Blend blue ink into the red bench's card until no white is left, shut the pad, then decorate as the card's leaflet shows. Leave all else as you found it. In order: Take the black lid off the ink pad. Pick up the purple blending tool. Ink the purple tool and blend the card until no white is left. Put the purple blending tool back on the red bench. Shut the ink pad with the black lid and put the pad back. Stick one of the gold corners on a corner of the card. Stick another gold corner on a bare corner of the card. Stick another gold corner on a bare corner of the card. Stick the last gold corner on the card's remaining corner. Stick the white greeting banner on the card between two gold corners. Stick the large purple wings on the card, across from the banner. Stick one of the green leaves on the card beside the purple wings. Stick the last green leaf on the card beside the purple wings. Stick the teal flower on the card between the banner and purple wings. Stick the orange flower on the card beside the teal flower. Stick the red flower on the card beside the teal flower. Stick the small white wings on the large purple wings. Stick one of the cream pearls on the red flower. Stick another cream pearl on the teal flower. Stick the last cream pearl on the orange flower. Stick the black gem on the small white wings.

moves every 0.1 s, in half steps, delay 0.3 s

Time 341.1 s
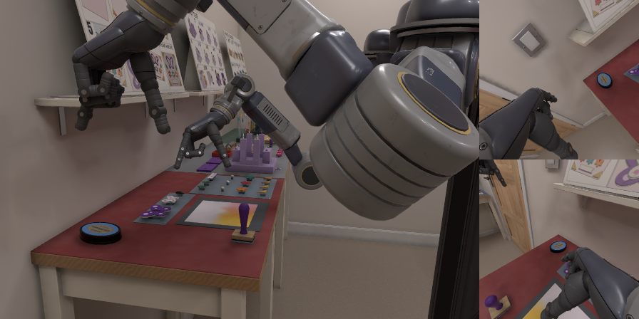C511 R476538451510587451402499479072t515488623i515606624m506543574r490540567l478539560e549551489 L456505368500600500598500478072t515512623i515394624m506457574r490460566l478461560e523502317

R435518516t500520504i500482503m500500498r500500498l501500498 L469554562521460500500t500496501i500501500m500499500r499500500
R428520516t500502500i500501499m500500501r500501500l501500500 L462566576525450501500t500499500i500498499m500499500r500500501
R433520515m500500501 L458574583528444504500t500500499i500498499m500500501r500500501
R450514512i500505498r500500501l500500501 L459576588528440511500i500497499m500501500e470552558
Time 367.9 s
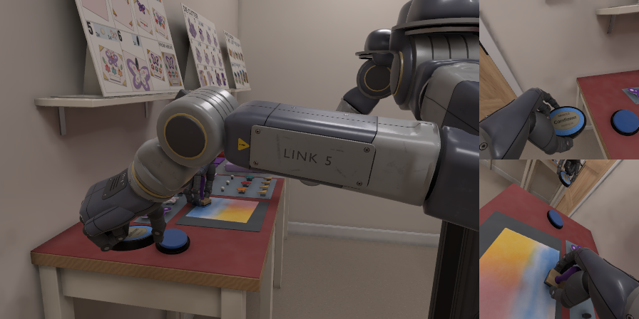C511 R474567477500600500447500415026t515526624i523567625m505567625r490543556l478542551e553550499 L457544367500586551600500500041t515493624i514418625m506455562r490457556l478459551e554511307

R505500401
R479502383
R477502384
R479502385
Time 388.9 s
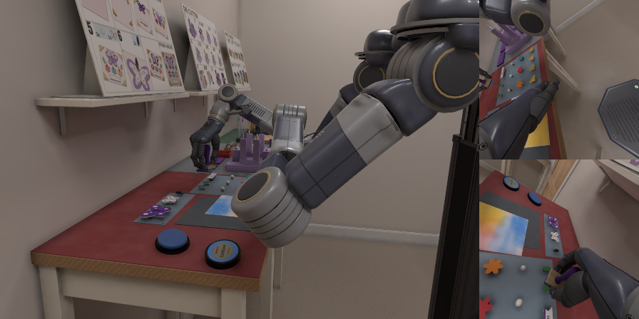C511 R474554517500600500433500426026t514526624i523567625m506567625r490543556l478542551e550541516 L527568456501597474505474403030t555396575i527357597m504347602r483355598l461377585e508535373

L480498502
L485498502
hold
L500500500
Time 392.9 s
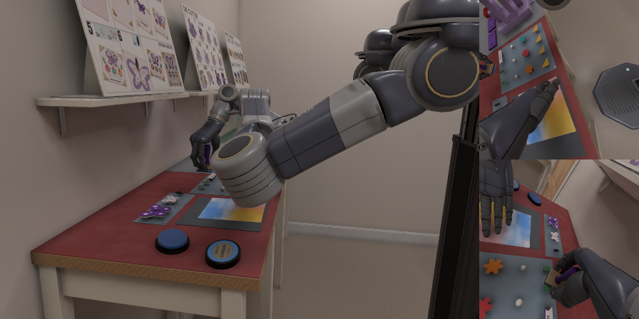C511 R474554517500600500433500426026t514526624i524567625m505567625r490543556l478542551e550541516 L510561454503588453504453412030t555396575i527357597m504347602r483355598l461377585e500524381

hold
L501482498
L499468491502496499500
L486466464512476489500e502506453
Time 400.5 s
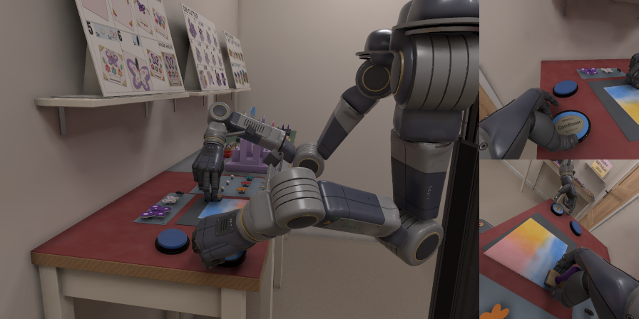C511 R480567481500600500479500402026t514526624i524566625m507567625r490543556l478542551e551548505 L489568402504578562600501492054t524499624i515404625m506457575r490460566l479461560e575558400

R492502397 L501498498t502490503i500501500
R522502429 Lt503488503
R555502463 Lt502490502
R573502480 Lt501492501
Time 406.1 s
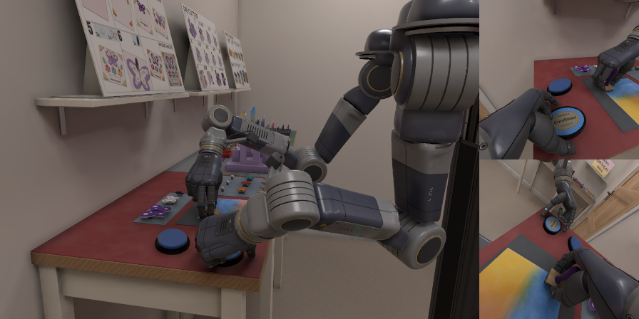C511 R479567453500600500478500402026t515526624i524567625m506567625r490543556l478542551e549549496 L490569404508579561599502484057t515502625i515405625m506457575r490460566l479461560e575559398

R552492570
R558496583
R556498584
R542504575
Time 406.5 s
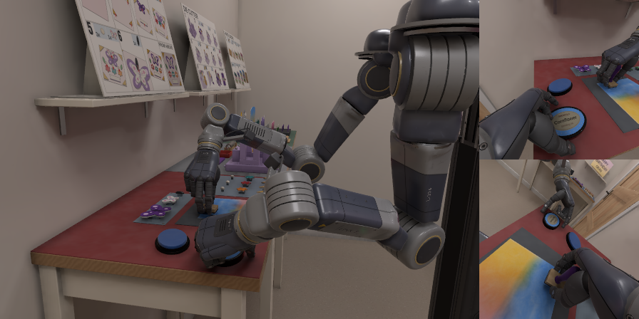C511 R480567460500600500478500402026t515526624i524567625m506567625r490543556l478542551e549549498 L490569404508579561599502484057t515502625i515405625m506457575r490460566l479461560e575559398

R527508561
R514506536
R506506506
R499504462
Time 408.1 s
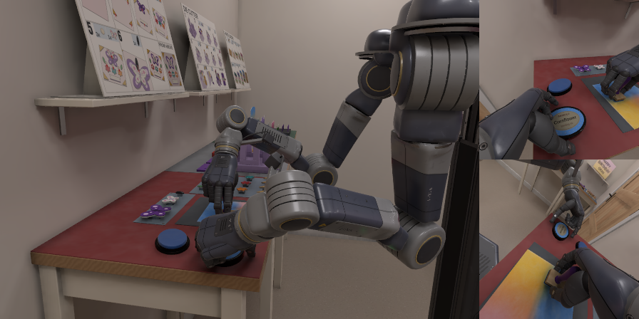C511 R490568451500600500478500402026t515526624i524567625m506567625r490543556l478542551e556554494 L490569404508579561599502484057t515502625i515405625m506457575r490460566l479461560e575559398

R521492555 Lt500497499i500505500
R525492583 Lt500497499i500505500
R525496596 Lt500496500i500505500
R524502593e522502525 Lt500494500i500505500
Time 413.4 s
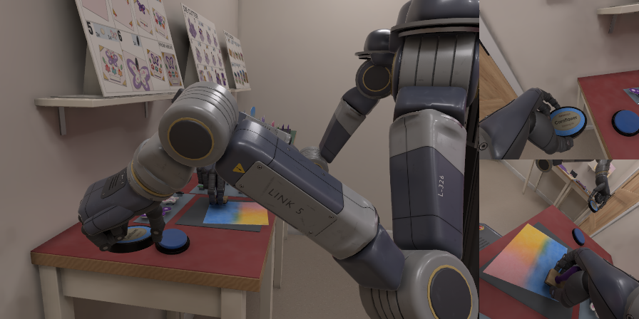C511 R485565472500600500481500402026t515527624i524568625m505568625r490543556l478542551e553550501 L457544367499587550600500500041t516492625i516418625m506455563r490457556l478459551e545548338

R534498389500504500500
R534500389500506500500
R534500389500506500500
R533500391498506501500 Lt503466494
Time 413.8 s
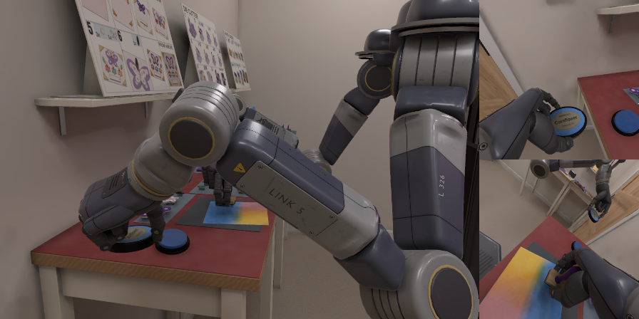C511 R491561453500600500479500402026t515527624i524568625m505568625r490543556l478542551e553551497 L457544367499587550600501500041t516492625i516418625m506455563r490457556l478459551e545547338

R529512406498504501500
R524526428
R514534460500502500500
R506530487
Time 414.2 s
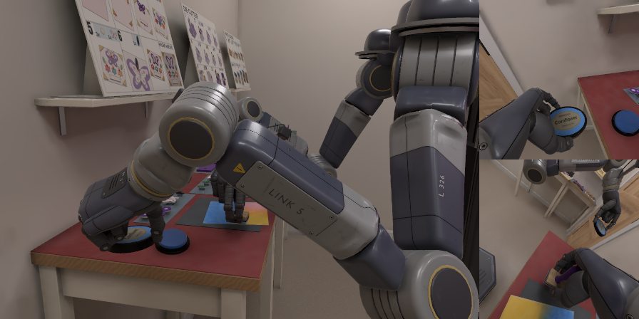C511 R498561429500600500474500403026t515527624i524568625m505568625r490543556l478542551e554553490 L457544367499587550600500500041t516492625i516418625m506455563r490457556l478459551e545547338

R502518501
R503506503498500501500
hold
hold
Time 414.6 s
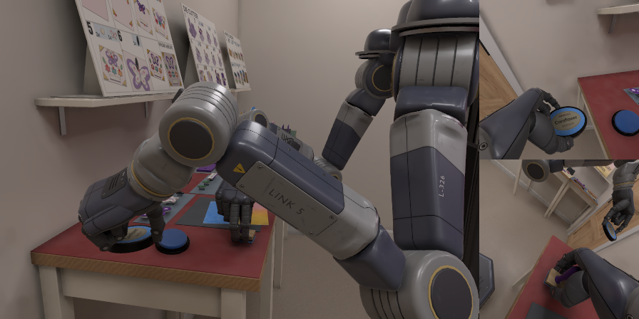C511 R500568421501600501473501404026t515527624i524568625m505568625r490543556l478542551e556555486 L457544367499587550600500500041t516492625i516418625m506455563r490457556l478459551e545547338

Rt502524492i498487496m500488495 L506502514500496500500e506504500
R502498501t501509498i499495499m500495499 L512506531500494500500
Rt500499500i500501500m500501500 L518512556500490500500
R501498502t500499500i500502500m500502500 L525518583501486502500
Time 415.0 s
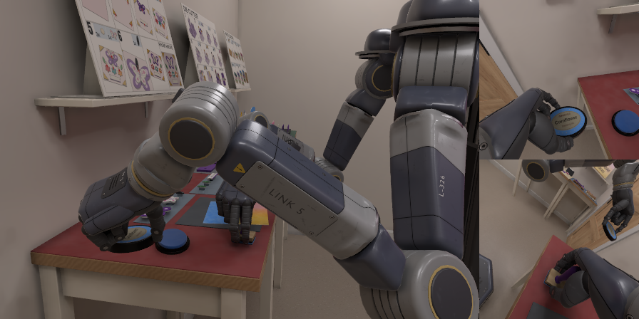C511 R500568421500600500473500404026t515527624i524568625m505568625r490543556l478542551e557555487 L457544367499587550600500501041t516492625i516418625m506455563r490457556l478459551e545547338

R501498502t500498500i500503500m500503500 L529524603501482502500
R501494502t500497500i500504500m500504500 L533526611501480502500
R502482501t500489500i500510500m500510500r500500503l500500502 L531530604501482502500
R502466501t500485500i500515500m500515500r500499504l501498505 L524532585499486502500e535522557
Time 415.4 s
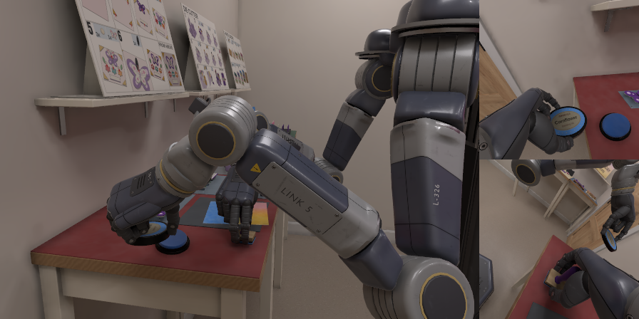C511 R500568421500600500473500404031t515524624i524570625m506570625r490543556l478542551e557555487 L460548381494586550600501510041t516492625i516418625m506455563r490457556l478459551e549552344

R502440501i500511500r500496505l501497504 L516534551500492500500e530514538
R505416504m501506500r500498505l501498504 L508530521500496500500
R519406520r500501504l500500503 L503518505
R535414544500498500500r500501503l500500503
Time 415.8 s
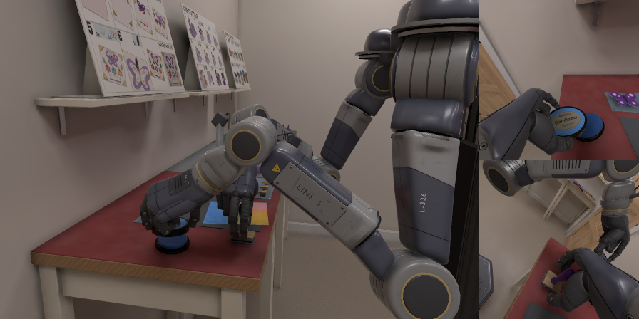C511 R500563421500600500473500404056t515512624i524583626m506583626r490542559l478541554e555554486 L466555401487586549598502522041t516492625i516418625m506455563r490457556l478459551e556559359

R554450571500494500500r500500502
R569488590501494498500e543520543
R573522596501494498500r500499501l501500501e571528561
R566544585501494498500e591530557
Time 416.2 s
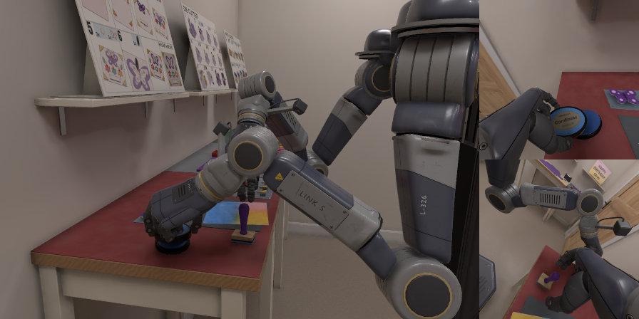C511 R505544428499600499474499403063t515508624i524585626m507586626r490541564l478539558e547549487 L466558402487586549597502523041t516492625i516418625m506455563r490457556l478459551e560561363

R542568553501496498500e599532520
R519582520
R507570504
R502544501
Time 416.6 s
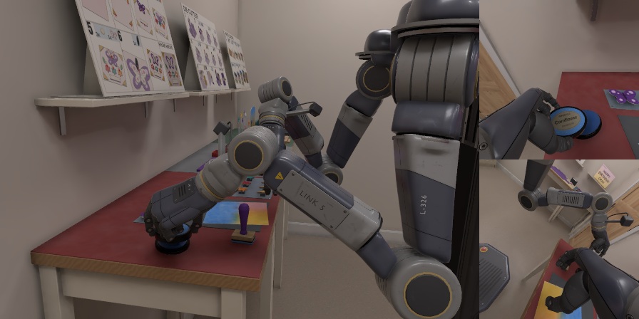C511 R519550447500600499478499402063t515508624i524585626m507586626r490540566l479539560e561555498 L466558403487586549597502523041t516492625i516418625m506455563r490457556l478459551e559561363

R502520501
hold
R502500501
hold
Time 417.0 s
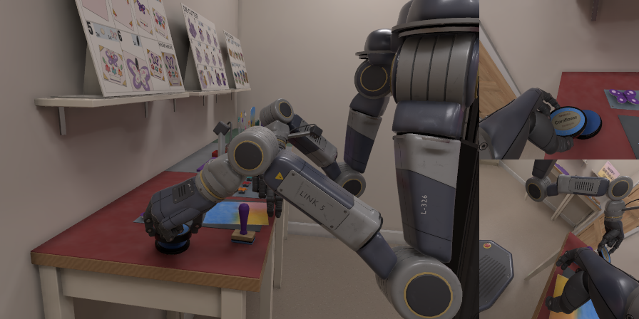C511 R520563448500600500479500402063t515508624i524585626m507586626r490540566l479539560e576560494 L466558402487586549597502523041t516492625i516418625m506455563r490457556l478459551e560561363

hold
Rt500498500i499503500m499495498
Rt500492501i497510501m498481490
Rt500485500i494516500m499463470
Rt500484499i493515498m501466456
Rt500489498m502482463
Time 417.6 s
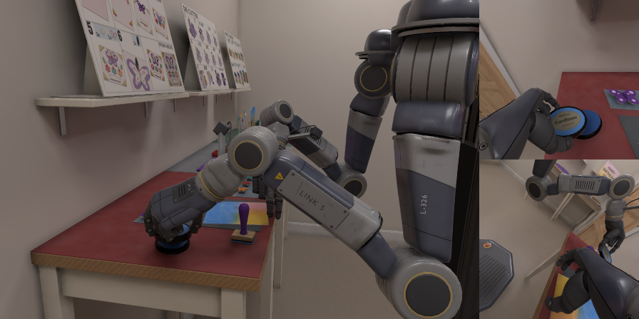C511 R520563448500600500479500402063t515507624i523588626m506582624r490540566l479539560e577560493 L466558402487586549597502523041t516492625i516418625m506455563r490457556l478459551e560561363

hold
Rm500499494
hold
hold
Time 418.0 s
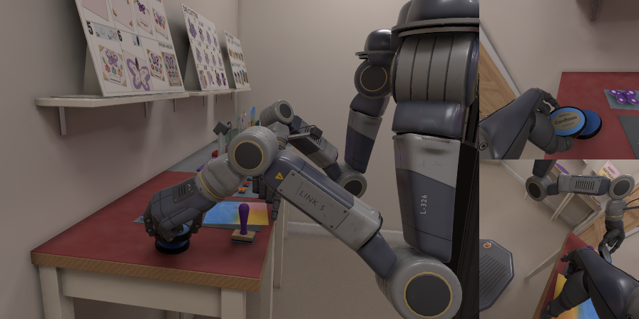C511 R520563448500600500479500402070t515489623i516605624m506544577r490540566l479539560e577560493 L466558402487586549597502523041t516492625i516418625m506455563r490457556l478459551e560561363

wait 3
Rt500506502i500498501 L501500509
Rt500515501i499489501 L499502518
Rt500514500i499488501 L493506536498498501500
Rt500510498i500488496 L491508550496498501500
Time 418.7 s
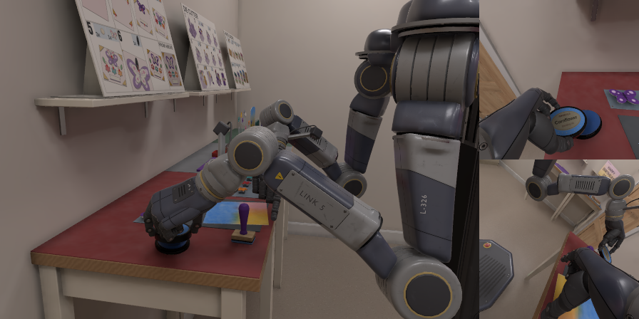C511 R520563448500600500479500402071t515488623i515604624m506543575r490540566l479539560e577560493 L466558403486586549597502523041t516492625i516418625m506455563r490457556l478459551e560561363

Rt500507493i500489489 L490512553496498499500
Rt501511486i501488483 L492518548496498499500
Rt501510485i501490487 L495520530
Rt501511489i502490494 L500518508
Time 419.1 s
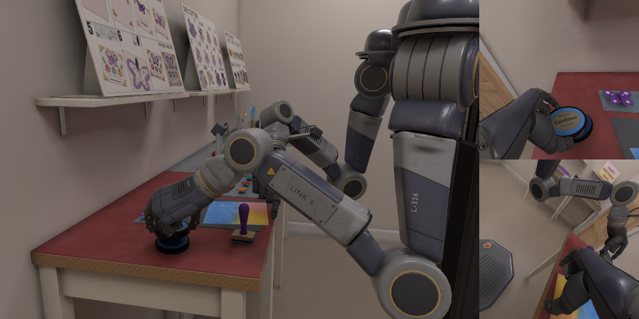C511 R520563448500600500479500402046t515505623i515588623m506543575r490540566l479539560e577560493 L464560411486587547597503524041t516492625i516418625m506455563r490457556l478459551e556560362

Rt501511495i502490499 L504510493
Rt501506499i501495500 L507502485
Rt500502500i500495500 L507504485506500502500
L505510489513500504500
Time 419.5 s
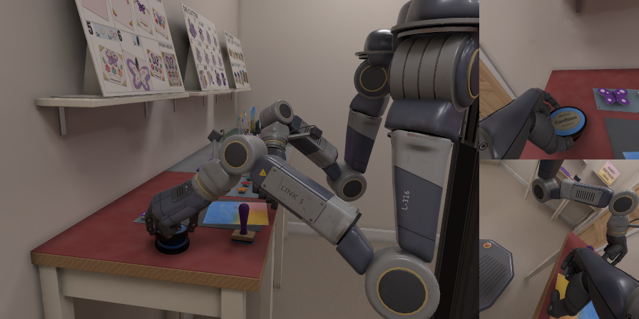C511 R520563448500600500479500402024t516519607i517573608m506543575r490540566l479539560e577560493 L463564416486588546597502524041t516492625i516418625m506455563r490457556l478459551e553560362

L504512493515500505500
Rt500503500 L502510492515500505500
L502508494516500503500
L503506497513500504500
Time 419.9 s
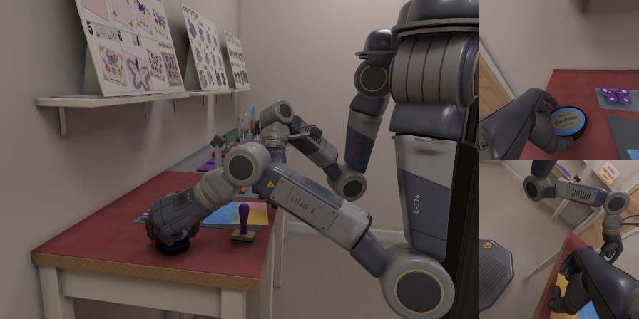C511 R520563448500600500479500402017t517523607i517567608m506543574r490540566l479539560e577560493 L464565413485584552597503525041t516492625i516418625m506455563r490457556l478459551e560561366

Rt501502498i501496498m500500499l500500499 L503504497
Rt501502500i500500499m500501500l500499500
Rt500501500i500501500l500499500
Rm500500501l500500501 L502500501
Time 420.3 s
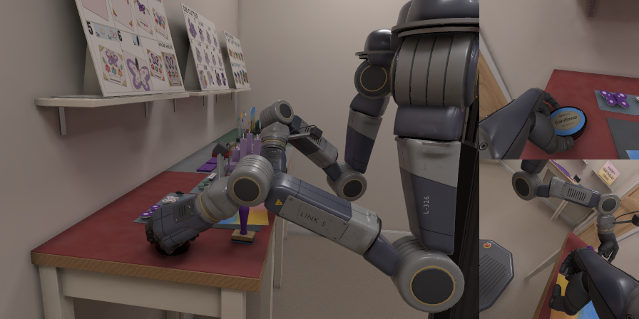C511 R520563448500600500479500402014t517526607i517566608m506543574r490540566l479539560e577560493 L464567413482578560597503525041t517492625i516418625m506455563r490457556l478459551e568562373

hold
L502504501499500498500
L501508502495500496500
L501512502t500467494
L501516502499500498500
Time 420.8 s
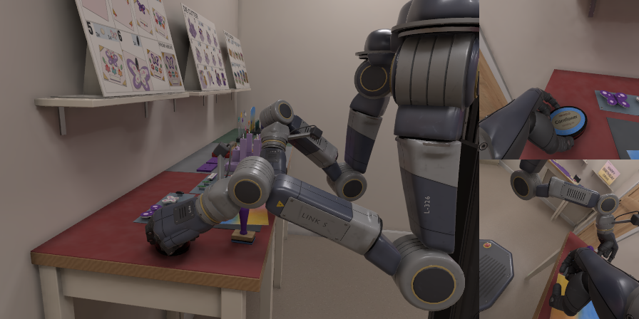C511 R520563448500600500479500402012t517528606i518566608m506544575r490540566l479539560e577560493 L464567413482578560597503525041t517492625i516418625m506455563r490457556l478459551e568562374

L502518501
L499518502
hold
hold
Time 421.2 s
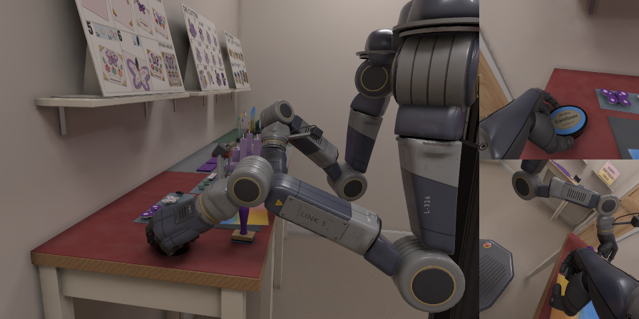C511 R520563448500600500479500402012t517528606i518566608m506543575r490540566l479539560e577560493 L464568413483579558597502525040t518492624i516418625m506455563r490457556l478459551e567562373

L501508502
L501500502
L501496502
L502494501
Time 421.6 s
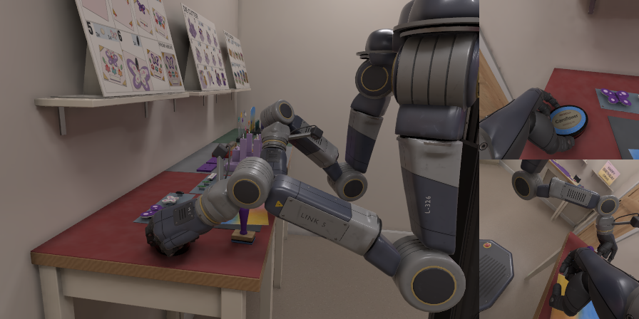C511 R520563448500600500479500402012t517528606i518566608m506543575r490540566l479539560e577560493 L464568412483579559597502525041t519492624i517418625m506455563r490457556l478459551e567562373

L502494501
hold
hold
hold
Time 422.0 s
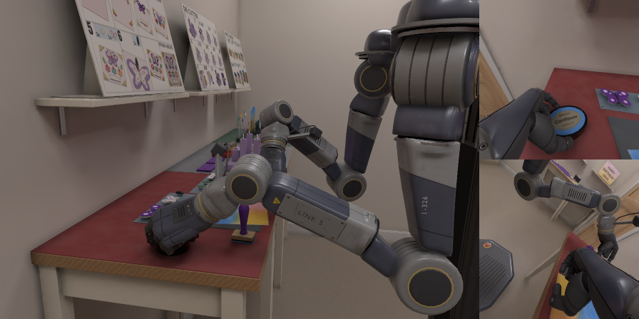C511 R520563448500600500479500402012t517528606i518566608m506543575r490540566l479539560e577560493 L464568413484580558597501525040t516492624i516418625m506455563r490457556l478459551e566562372

R500508500 L502488501e492498485
R498518499 L502474501e481498473
R498532499 L496456499500496500500e462494459
R496542499499500502500 L488448505500490500500e440488448
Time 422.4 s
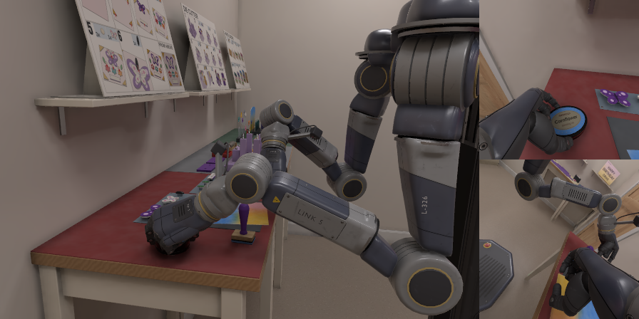C511 R520563448500600500479500402012t517528606i518566608m506543575r490540566l479539560e577560493 L464567413484580558597501525040t515492624i516418625m506455563r490457556l478459551e566562372

R496536499 L456460514498470499500
R498524501 L422480524499446498500
R493512502 L398490534500432500500
R488502505 L392496538501426502500
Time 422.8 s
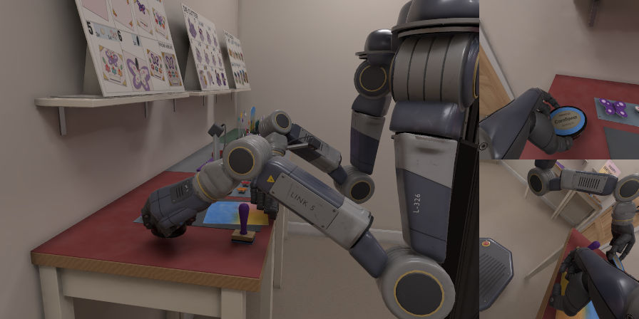C511 R519571447500600499479500402012t517528606i518566608m506543575r490540566l479539560e581561490 L461558413480580557595501531040t515492624i516418625m506455563r490457556l478459551e558561363

R488498505 L397502537501426502500e369436567
R488498505 L408510533499434502500e393434578
R486498504 L442530520499458502500
R489498503 L479550506499480502500
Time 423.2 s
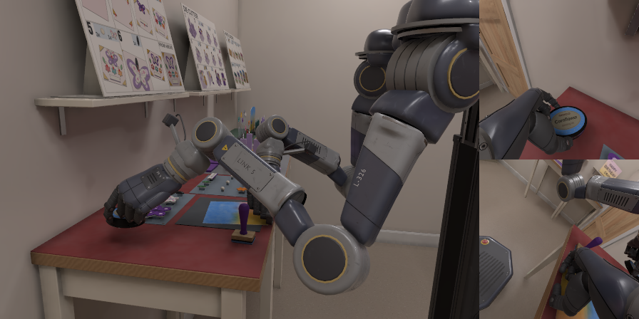C511 R516573448500600500479500402012t517528606i518566608m506543575r490540566l479539560e582562490 L438557420456580540568501573040t515492624i516417625m506455563r490457556l478459551e529552364

R496496499 L497548497
R503490497 L501534496
R507478498 L502516499
R504472499
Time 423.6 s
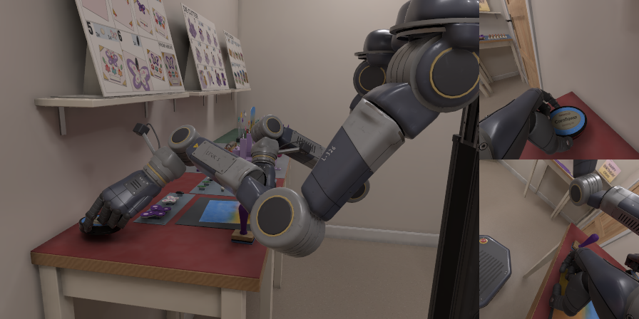C511 R514573449500600500479500402012t517528606i518566608m506543575r490540566l479539560e579561492 L427564424446580526546502589040t515492624i516417625m506455563r490457556l478459551e515543376

R502480501 L502500499
hold
hold
hold
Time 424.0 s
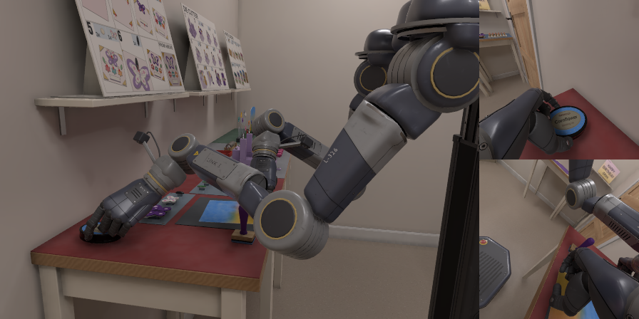C511 R514568449499600500479500402012t517528606i518566608m506543575r490540566l479539560e577560493 L427567424446580527546502589040t515492624i516417625m506455563r490457556l478459551e517544376

R503484503500502500500 Lt501483499i501517498
R505472512500510500500 L502496501t500501500i500501500
R505474537500534500500 Lt500501500i500499500
R508484563500556500500 Lt500502500i500497500
R513492581499572502500 Lt500502500i500497500
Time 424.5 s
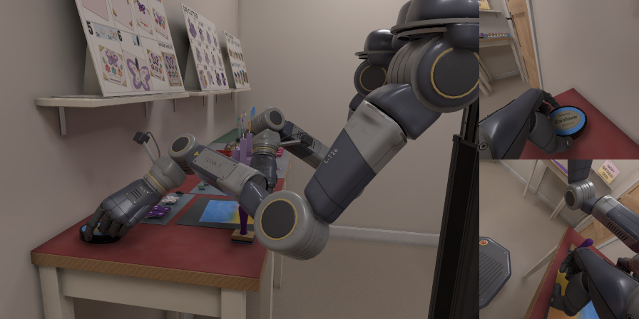C511 R514567449500600500478499402012t517528606i518566608m506543575r490540566l479539560e576560494 L427567423446580527546502589041t515492624i516417625m506455563r490457556l478459551e517544376

R514496592499582502500 L502494499t500506500i500493500m500501503r500501502l500501502
R513500596500586500500 L502482499t500509500i500489500m500500506r500503503l501503503
R513502596500586500500 L503466497501504498500t500507500m500501507r500501505l501502505
R513500596500586500500 L515452486496524493500t500503500m500500506r500501503
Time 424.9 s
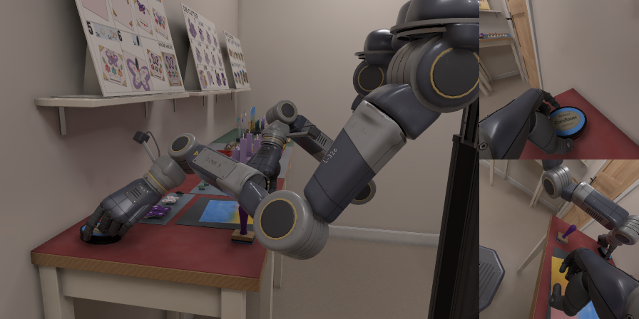C511 R516563461499600499444499417012t517528606i518566608m506543575r490540566l479539560e585562487 L427567424446580527546502589046t515496624i516414625m506455563r490457556l478459551e517544376

R513500596502588501500 L532446472491548489500m500500505r500500502e514508440
R513500596502588501500 L545456462488568486500t500499500m500500503r500500502l500500502e528512421
R513500596501586502500 L551468457484580485500r500500502e535510421
R513500596501586502500 L553472458479584485500r500500502l500500502e531502426
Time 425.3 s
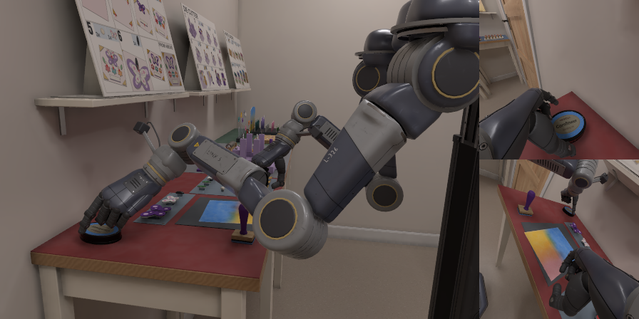C511 R518563482498600498405498468012t517528606i518566608m506543575r490540566l479539560e597561473 L428560422450582530553502585059t515504624i515403625m506457571r490459561l479461556e516544374

R513500596502586501500 L554474460478586489500r500500502e522490434
R510500589502578501500 L553474462477586493500r500500502l501500502e515482436
R508504578502568501500 L555474463474586496500r500500502
R505512552502546501500 L558474461475586501500l500500501
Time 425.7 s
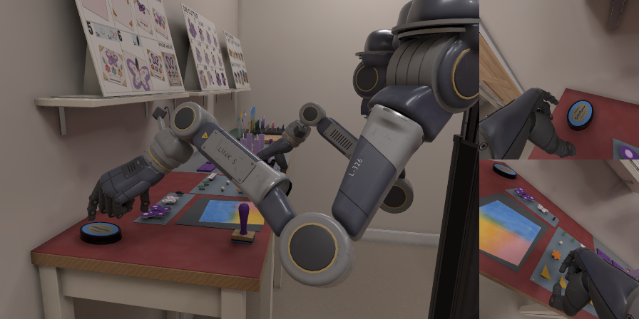C511 R521563503497600500406497533012t517528606i518566608m506543575r490540566l479539560e600560467 L439553414480590539590502544058t515503624i515403625m506457574r490459563l478461558e523546357

R504518528502526499500 L558474461476586503500r500501501
R503512511 L560474462477584508500
R501504502502502501500 L559474464478584510500
L556476467481578513500e505472462
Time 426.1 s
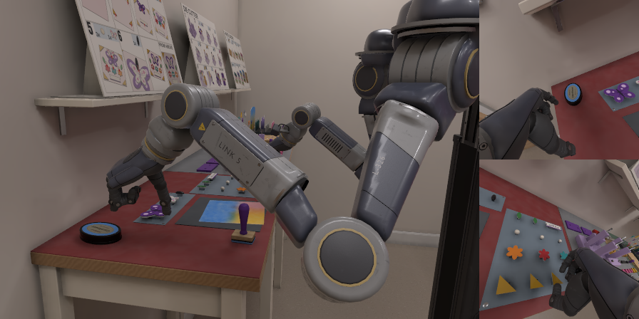C511 R522565519497600501432497574012t517528606i518566608m506543575r490540566l479539560e597561471 L452548405503597526598502481058t515503624i516403625m506457574r490459565l479461560e526542344

L549480469486568512500
L539486476491550510500
L525490487494532506500
L512494493497516503500
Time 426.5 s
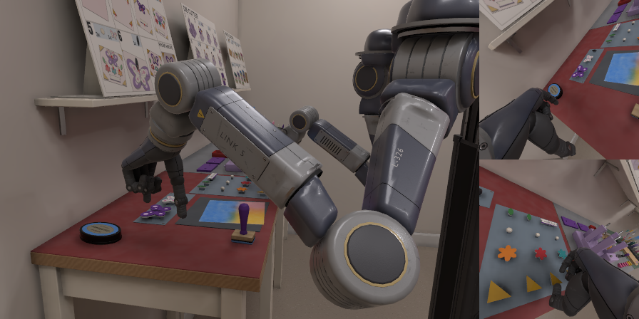C511 R522566520497600503436496577012t517528606i518566608m506543575r490540566l479539560e597561470 L465543396505600506569501427058t515503624i516403625m506457574r490460566l478461560e528537335

hold
hold
hold
R502508501
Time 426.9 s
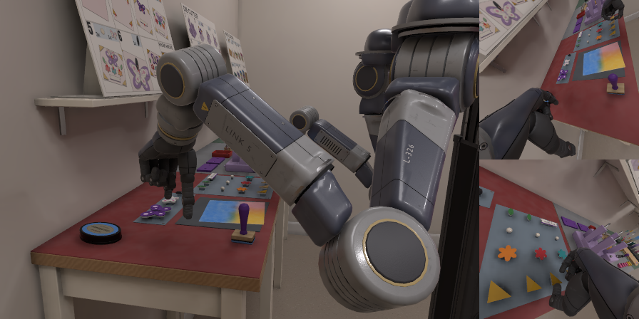C511 R522566520497600503436496577012t517528606i518566608m506543575r490540566l479539560e597561470 L470540393500600501547501412058t515503624i516403625m506457574r490460566l478461560e529535332

R504516501
R504520499
R502518499500502500500
R502510501
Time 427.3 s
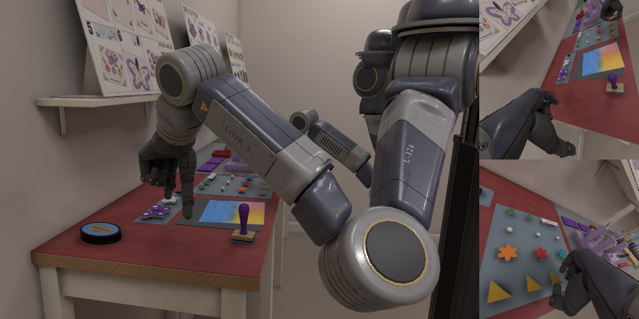C511 R522568520497600503436496577012t517528606i518566608m506543575r490540566l479539560e598561470 L470540392500600501547501412058t515503624i516403625m506457574r490460566l478461560e529535332

R502504501
hold
hold
hold
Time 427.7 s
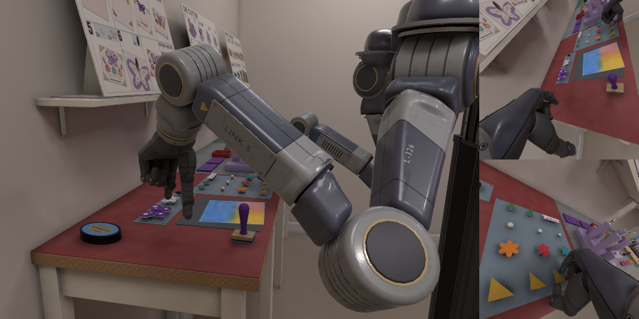C511 R523571520498600503437496577012t517528606i518566608m506543575r490540566l479539560e600560467 L470540392500600501547500412058t515503624i516403625m506457574r490460566l478461560e529535332

hold
Rt500505500i500495500
hold
Ri500495500
Rt500498500i500500499l500500499
Rt501501499i501498499m500500498r500500499l500500498
Rt501502498i501497498m500500497r500500497l501500497
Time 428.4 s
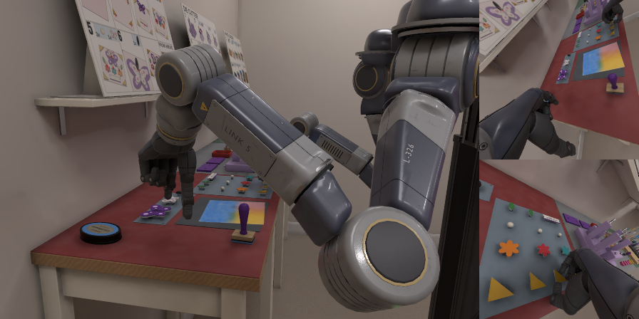C511 R523571520498600503437496577007t517531607i518563608m506543575r490540566l479539560e600560467 L470540392500600501547500412058t515503624i516403625m506457574r490460566l478461560e529535332

R502490501t500503498i500496499m500500497
R502474501500498500500t500503499m500500497r500500497l501501497
R494466494500482500500t500503499i500495499m500500497r500500497
R482468482500458500500t500504499i501495498m500500497l500500498
R473476473500436500500m500500497r500500497l500500498
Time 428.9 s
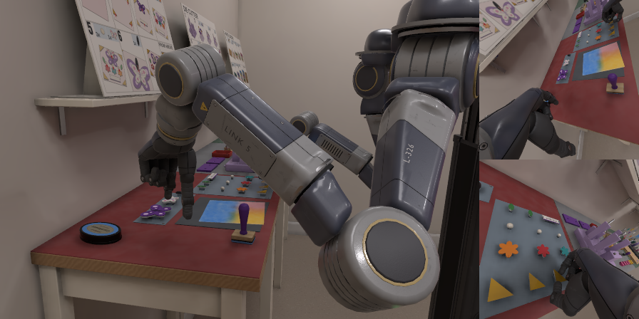C511 R523569520497600503437496577006t518531606i518562607m506543571r490540563l479539557e599560467 L470540392500600501547500412058t515503624i516403625m506457574r490460566l478461560e529535332

R466488467500420500500t500505498i501495498m500500497l500500498
R463498464500414500500
R462500466500412500500m500500497r500501498l500501498
R462500466498412499500
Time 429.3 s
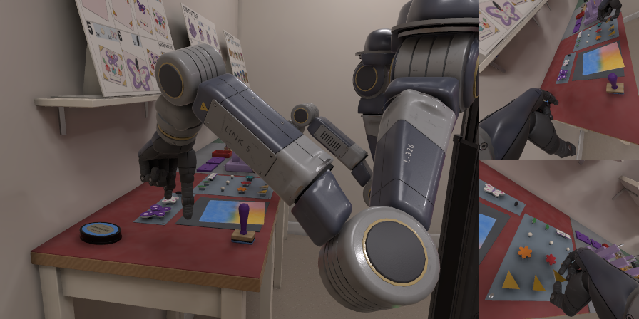C511 R518563516497600502413496549006t518531607i518561608m506543567r490540559l479540554e595562473 L470540392500600501547501412058t515503624i516403625m506457574r490460566l478461560e529535332

R463500464498412501500e463494581
R463500464498412501500m500501499r500501499l500501499
R464502466498412499500
R461502463498412499500
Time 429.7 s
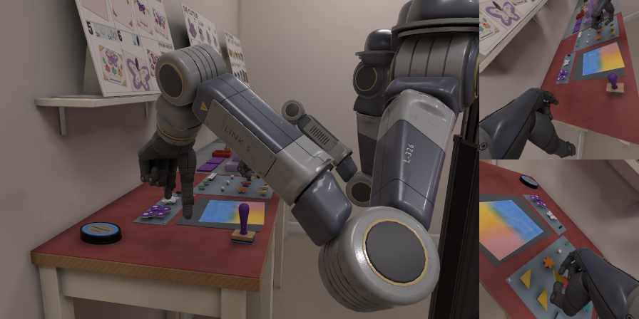C511 R509563508497600500401497485006t518531607i518561608m506543564r490541557l478541552e588562485 L470540392500600501547501412058t515503624i516403625m506457574r490460566l478461560e529535332

R461500463499412502500i501494497m500501499r499501499
R461500463499414502500
R462500461500414500500
R462500461498412499500e416438556
